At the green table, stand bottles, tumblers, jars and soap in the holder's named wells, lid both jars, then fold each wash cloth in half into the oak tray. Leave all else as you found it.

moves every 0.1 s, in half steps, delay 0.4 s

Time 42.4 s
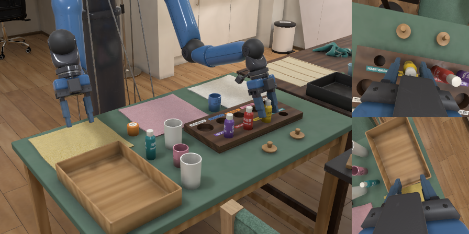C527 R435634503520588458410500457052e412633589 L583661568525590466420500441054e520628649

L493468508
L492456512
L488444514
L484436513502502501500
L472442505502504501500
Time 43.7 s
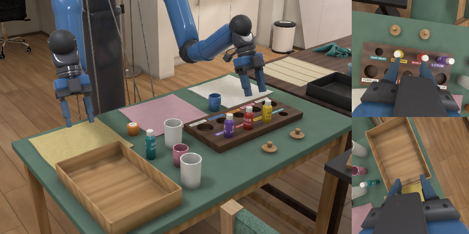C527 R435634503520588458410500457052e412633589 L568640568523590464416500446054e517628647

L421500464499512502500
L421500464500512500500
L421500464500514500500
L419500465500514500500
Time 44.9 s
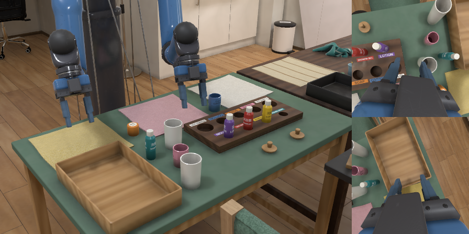C527 R435634503520588458410500457052e412633589 L514641544511591459403501474054e499626637

L429508466500512500500
L445518469499508502500
L464530472499506502500
L479542472
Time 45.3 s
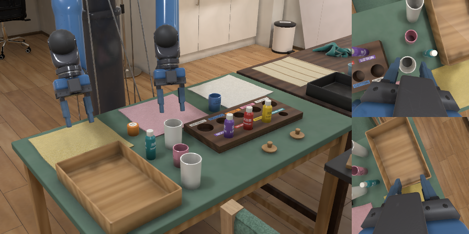C527 R435634503520588458410500457052e412633589 L497641536507591458401500484054e493623632

L487548473
L491548477
L494542479
L497538482
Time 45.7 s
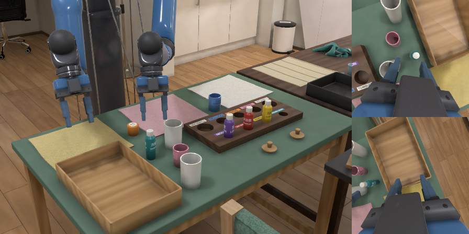C527 R435634503520588458410500457052e412633589 L484645529504591458400500490054e489620628

L500532484
L502524489
L502518491
hold
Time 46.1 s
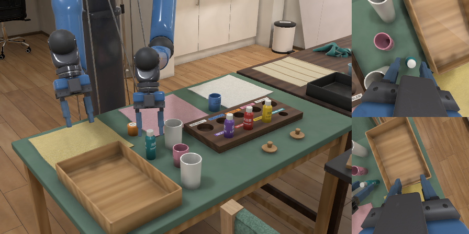C527 R435634503520588458410500457052e412633589 L482656523504591458400500491054e488618626

hold
hold
hold
L500500500500500500494
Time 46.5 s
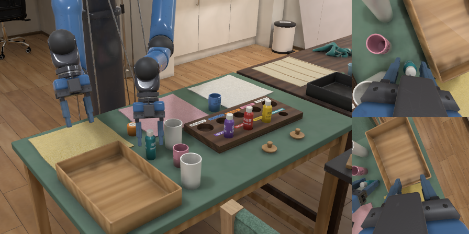C527 R435634503520588458410500457052e412633589 L482662520504591458400500491054e488617624

hold
hold
L499500502500500500494
hold
L502500501500500500494
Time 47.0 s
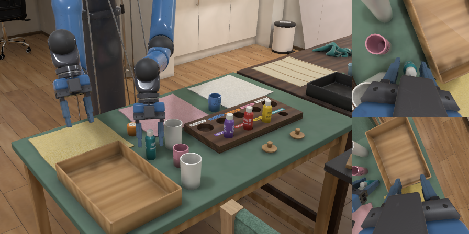C527 R435634503520588458410500457052e412633589 L482662520504591458400500491054e488617624

hold
L500498500500500500494
hold
L500500500500500500494
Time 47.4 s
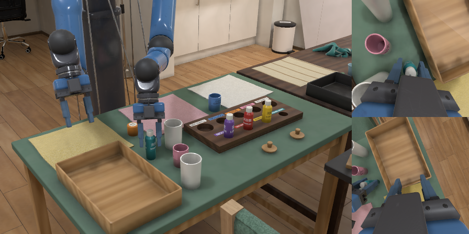C527 R435634503520588458410500457052e412633589 L482662520504591458400500491037e488617624

hold
hold
hold
hold
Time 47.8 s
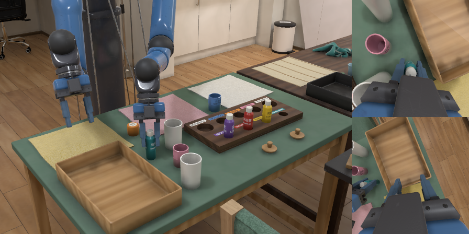C527 R435634503520588458410500457052e412633589 L482662520504591458400500491032e488617624

R500500500500500500530 L500490500
L500480500
L500466500
L499454502
L499438502
L500428500
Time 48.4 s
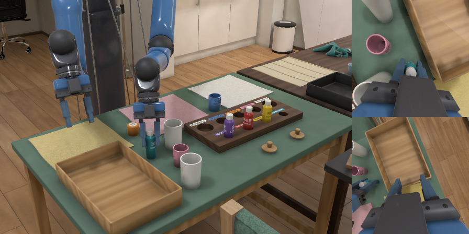C527 R435634503520588458410500457052e412633589 L482661520504591458400500491031e488617624

L503422500
L507424504
L520438514500496500500
L533454526500494500500
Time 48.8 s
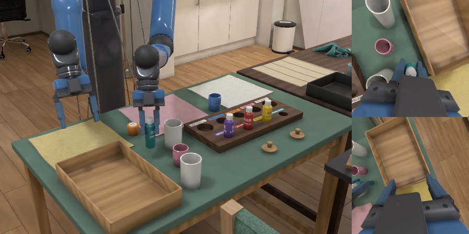C527 R435634503520588458410500457082e412633589 L482650520504591458400500491031e488616623

L550476537501492498500
L563490546501490498500
L568498550502490501500
L571500550500488500500
